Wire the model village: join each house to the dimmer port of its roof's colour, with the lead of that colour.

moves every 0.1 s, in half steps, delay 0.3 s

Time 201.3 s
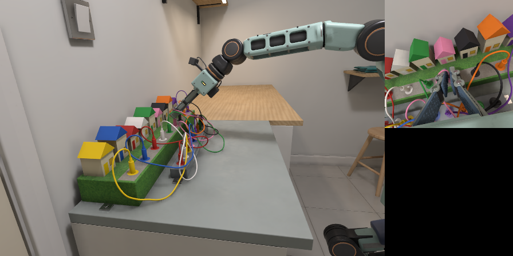C518 R480551444429570513521503598007e609501398

hold
R500506500500500500514
hold
hold
R498506500
hold
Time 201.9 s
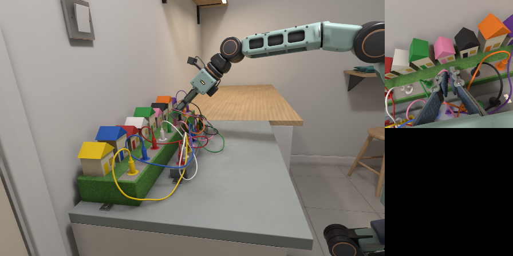C518 R480551444430570513521503598014e609501398

hold
hold
hold
R516488497498500498519
R533470493
R553444491
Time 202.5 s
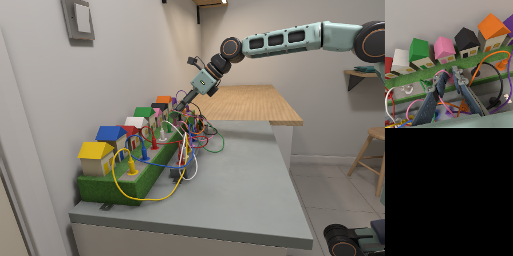C518 R480551444430570513521503598020e609501398

R568430484
R580428473501498494500
R584442464499498486500
R584460454497500478500
R579478447496500472500
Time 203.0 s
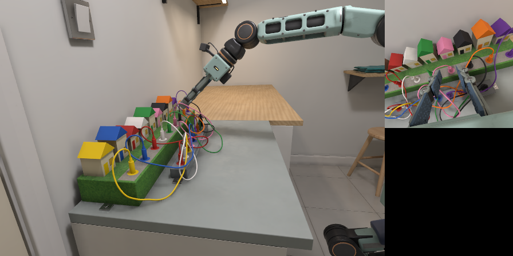C518 R495537440431572512520503598040e623492394

R567488449498500472500
R556494456499500476500
R538500467498500482500
R526500476497500486500
R512500489498500492500
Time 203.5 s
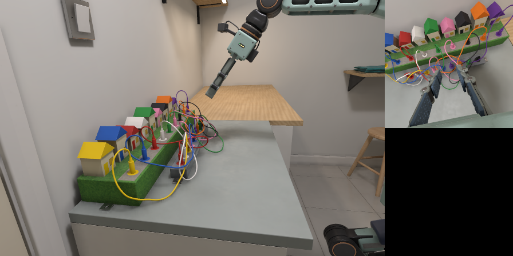C518 R515530427447584511521500598040e633488389

R503502495
R500504498500500498500
R500502500
R500500500
hold
